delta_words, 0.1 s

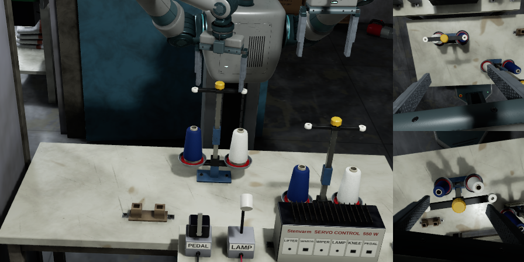R 105 810 1688, 1 100 0, 96 -1 -28, 128. L 385 631 1553, 0 100 0, -100 0 -9, 128. Base. Camera 1169, 2 50 86, 100 -4 0

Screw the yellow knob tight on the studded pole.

R up 1 tipaway 0 L right 0 B500500500
